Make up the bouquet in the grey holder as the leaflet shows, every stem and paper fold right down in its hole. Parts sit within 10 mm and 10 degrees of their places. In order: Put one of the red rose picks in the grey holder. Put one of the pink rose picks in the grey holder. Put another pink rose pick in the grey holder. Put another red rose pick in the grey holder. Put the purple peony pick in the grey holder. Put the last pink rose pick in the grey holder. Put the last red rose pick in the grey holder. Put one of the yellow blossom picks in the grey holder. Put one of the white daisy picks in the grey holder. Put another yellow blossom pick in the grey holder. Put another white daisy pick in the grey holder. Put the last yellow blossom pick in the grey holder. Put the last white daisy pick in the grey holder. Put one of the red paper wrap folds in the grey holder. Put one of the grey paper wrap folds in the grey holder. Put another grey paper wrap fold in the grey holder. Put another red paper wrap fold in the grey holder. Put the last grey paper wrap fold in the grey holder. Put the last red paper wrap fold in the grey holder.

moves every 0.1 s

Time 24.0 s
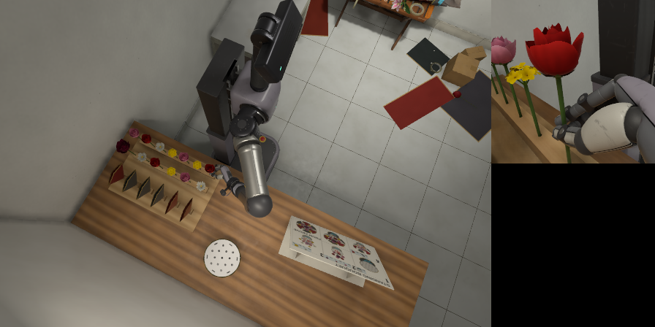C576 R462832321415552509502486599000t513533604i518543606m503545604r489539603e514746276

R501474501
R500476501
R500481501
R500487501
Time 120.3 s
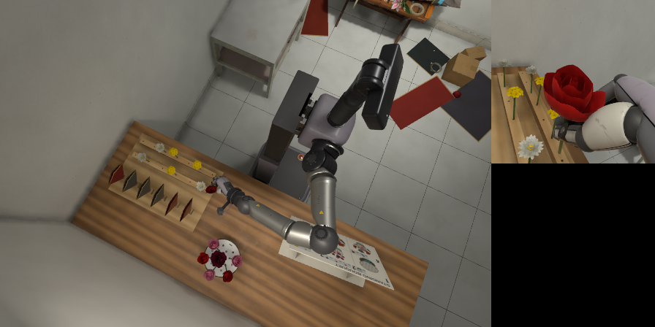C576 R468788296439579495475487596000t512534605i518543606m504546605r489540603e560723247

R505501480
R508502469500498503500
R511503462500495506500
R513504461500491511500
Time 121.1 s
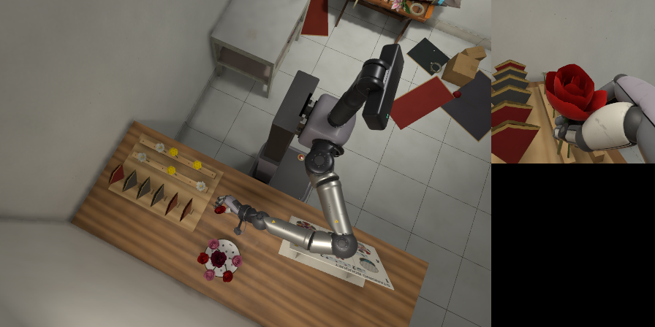C576 R473790275426564482461479590000t512534605i518543606m504546605r489540603e581739243

R510505478502481515500
R510505478501479513500
R510505477501478511500
R510504476500477506500
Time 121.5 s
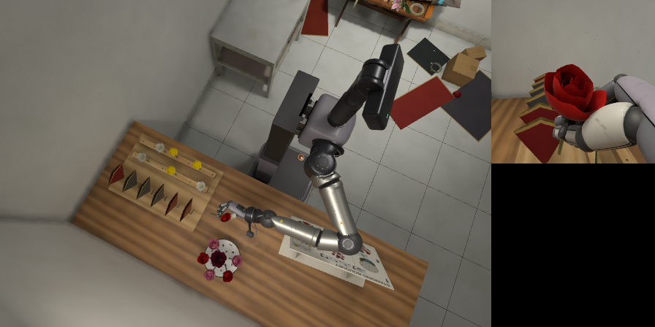C576 R476792267423554466445472579000t512534605i518543606m503545604r489540603e590752244

R510504474499477501500t501510497e505498501
R509503474497478494500
R509504473495480489500i500499499
R509503473494482484500i500499499
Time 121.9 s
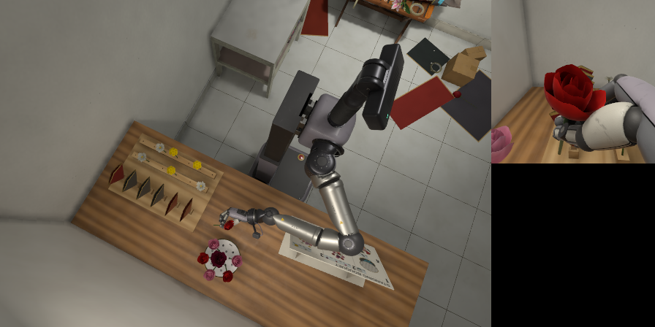C576 R479793257436557448427478564000t512534605i518543606m503545604r489540603e590748244

R509504472493484482500
R510504471492487481500
R511505468492489482500t501510496
R512506465492491484500
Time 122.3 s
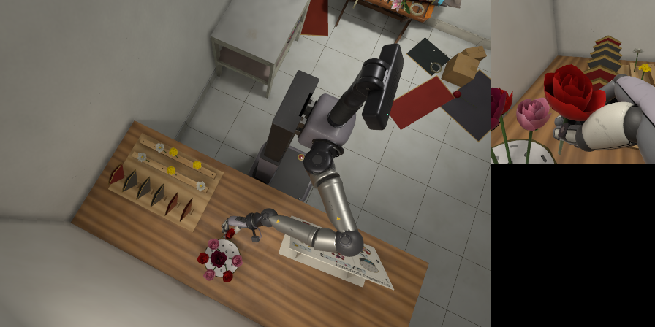C576 R483795247457563435416498554000t512534605i518543606m503545604r489540603e583732245

R512507464494493487500
R510510468
R508514474498497496500
R504516483
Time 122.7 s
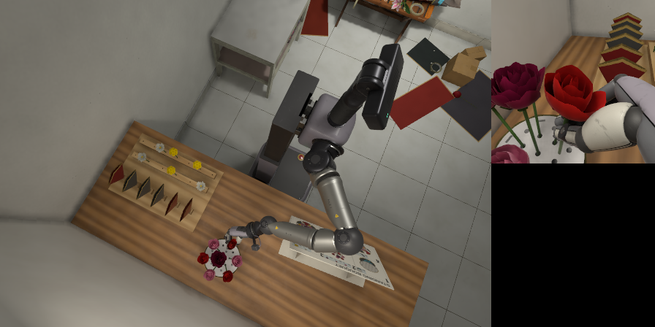C576 R486799237466563430414508550000t512534605i518543606m503545604r489540603e580726246

R501515490
R500510497
Re502508497
R500501501
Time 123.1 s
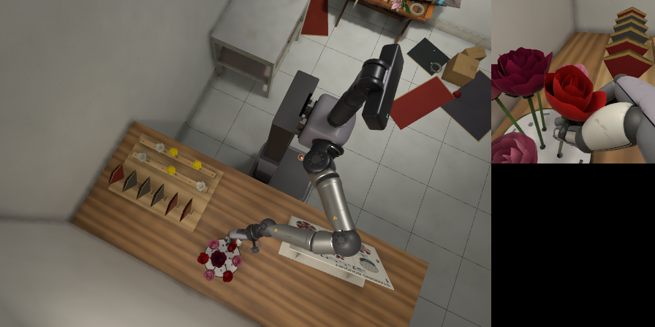C576 R486802235467563430413509549000t512534605i518543606m503545604r489540603e580729245

hold
hold
hold
R500502502
R500504502
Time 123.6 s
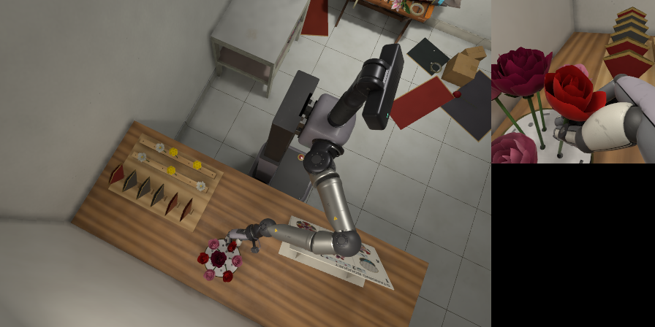C576 R486802235467563430413509549000t512534605i518543606m503545604r489540603e580730245

R500507502
R499509500
R498510499
R498511499
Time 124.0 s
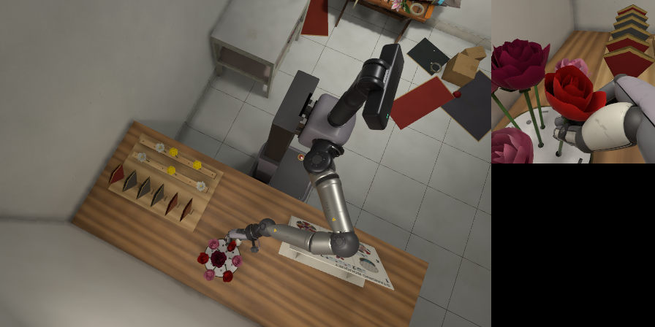C576 R485805235467563430413509549000t512534605i518543606m503545604r489540603e579732244

R498513498
R497515498500501500500
R496516498
R495515498
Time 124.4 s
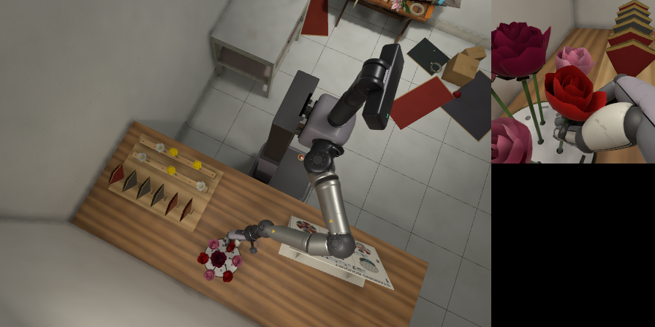C576 R484810234466563430414509550000t512534605i518543606m503545604r489540603e577736243

R496512499
R497509499
R499505500
hold
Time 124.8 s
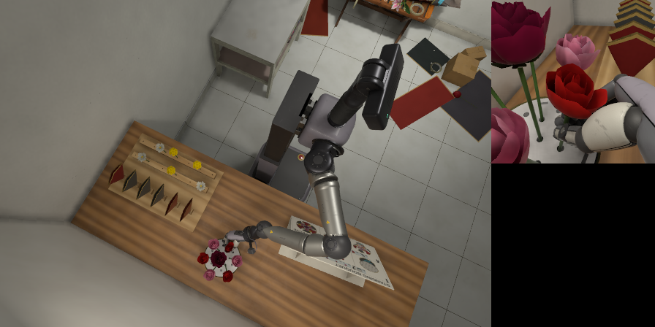C576 R483813234466563430414509550000t512534605i518543606m503545604r489540603e575738242

hold
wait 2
Rt501505499m500499500
R501499501t499500500i500501500m500500501
R501499502t500498500i500502501m500502500r500502500
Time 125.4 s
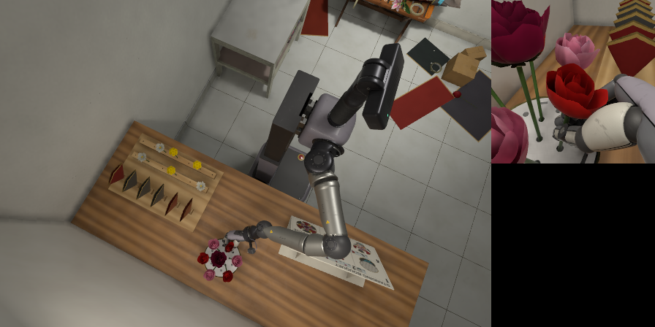C576 R483813234466563430414509550000t512533605i518543606m503545604r489540603e575738242

R502498503t500498500i500503501m500504500r500503500
R503495506t500497500i500505501m500505500r500505500
R505492510t500493500i500513501m500509501r500513501
R509486518t500491500i500513500m500510501r500515500
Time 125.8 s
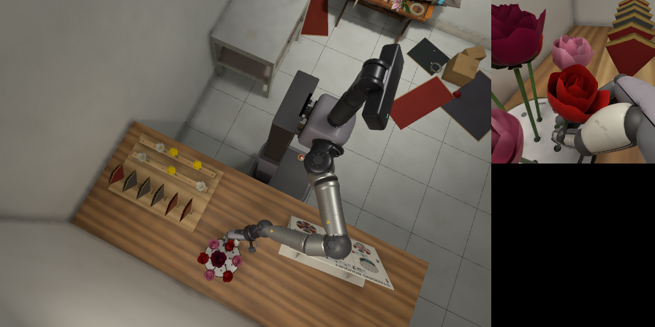C576 R484812235466563430414509550006t512529605i518546607m503550604r489545603e576738242

R512481525m500506501
R513478533503499501500i500508498
R511478539506498502500i500502498
R506485547512496502500
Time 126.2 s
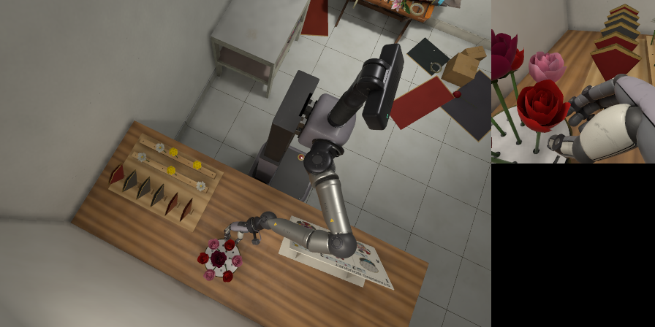C576 R487806244466565432413507549022t512523605i518558606m503556605r489557603e578733244

R500492552517495503500e493510498
R496499554521493504500i500499500
R494503552523493504500
R493505549524492504500
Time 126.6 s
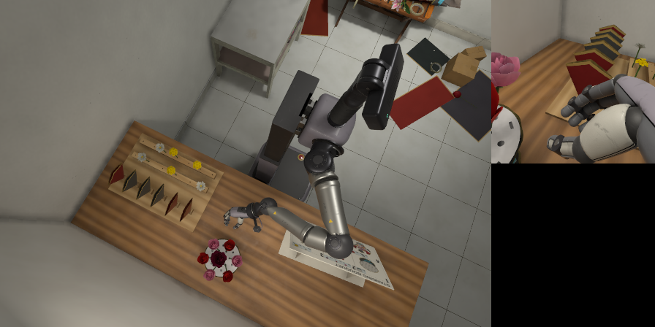C576 R486805261467576444410494543022t512522605i518557605m503556605r489557603e576737242

R493505545524492504500
R492505541524492504500
R492505538524492504500
R492504535524492504500
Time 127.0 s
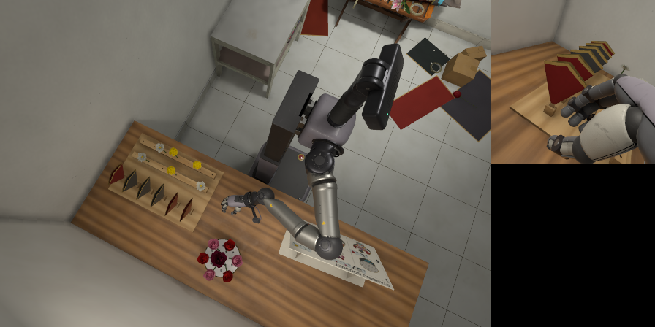C576 R484808275468587463407480532022t512522605i518556605m503556605r489557603e569744241

R493504533524492504500
R493504532525492504500
R493504531525491504500
R493504529524491504500
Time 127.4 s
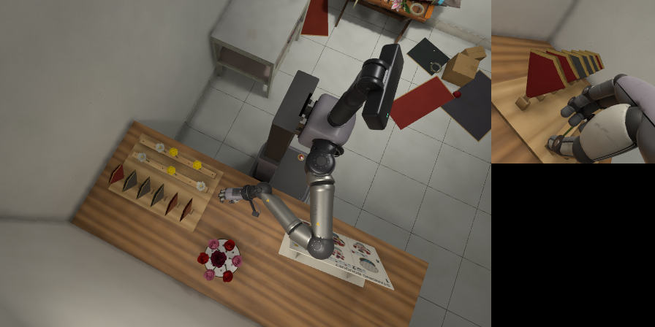C576 R481809286467593484406469516022t512522605i518556605m503556605r489557603e564749241

R492503528524491504500
R492503526524491504500
R492503526524490503500
R492502525524490503500
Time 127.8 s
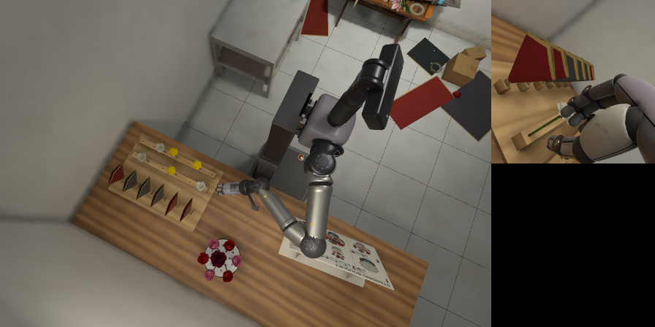C576 R478811295463593505407463497022t512522605i518556605m503556605r489557603e559753242

R491502524524490503500
R491502523524490504500
R491503522523489504500
R490503521523489504500
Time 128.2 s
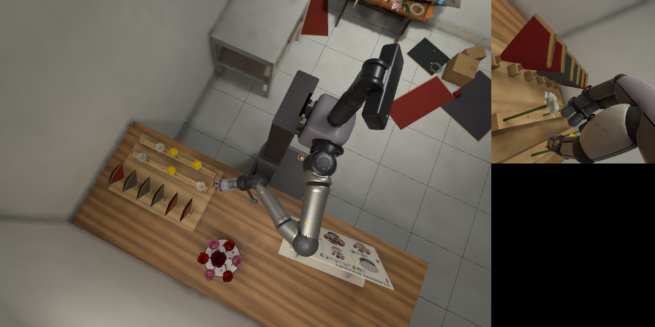C576 R475812303458588524410463477022t512522605i518556605m503556605r489557603e553756243

R489503521523489504500
R488503521523489504500
R488503521523488504500
R487504521523488505500
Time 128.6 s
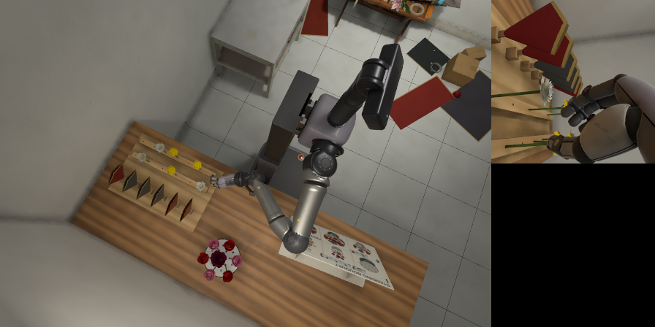C576 R471813309451578539415468457022t512522605i518556605m503556605r489557603e545757246

R486505521523488505500
R485507522522488505500
R483510522522487505500
R482517522522487505500
